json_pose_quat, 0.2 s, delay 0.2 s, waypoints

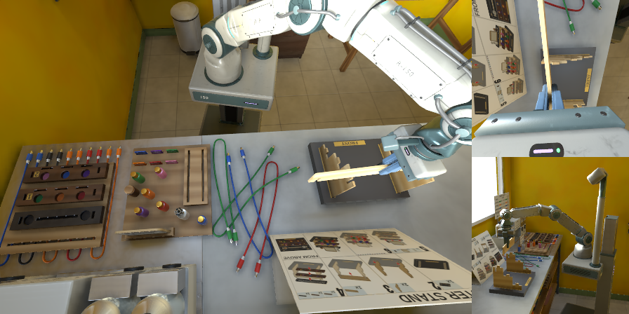R 490 493 245, 1 0 -100, -96 -27 -1, 6. Base. Camera 728 146 740, -39 -5 -92, -15 99 1
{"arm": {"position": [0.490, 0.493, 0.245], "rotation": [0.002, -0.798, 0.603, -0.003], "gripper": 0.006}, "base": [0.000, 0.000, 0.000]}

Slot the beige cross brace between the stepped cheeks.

{"arm": {"position": [0.491, 0.492, 0.246], "rotation": [0.000, -0.797, 0.604, -0.001], "gripper": 0.000}, "base": [0.060, 0.005, 0.170]}
